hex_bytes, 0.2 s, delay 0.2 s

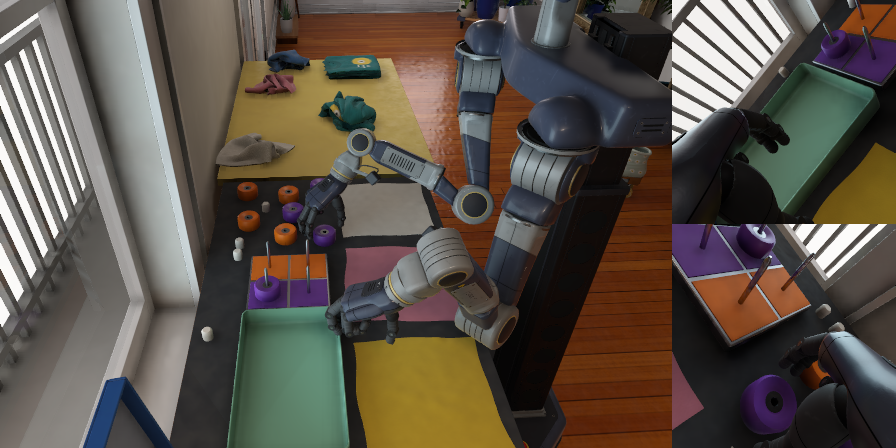R -29 809 1068, 1 100 0, -88 1 -48, 77, tips 15 0 124, 24 93 126, 6 93 125, -10 40 66, -22 39 60. L 50 695 623, 0 100 0, 96 0 -29, 75, tips 14 -2 124, 24 -91 126, 6 -92 125, -10 -40 66, -21 -39 60. Base. Camera 848, 0 60 80, 100 0 0

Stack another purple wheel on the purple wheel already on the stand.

7F87FD8307F07F27FE2F98008008008008008008008008008008008008008008008008008008008008003A8800800800800800800800800800800800800800800800800800800
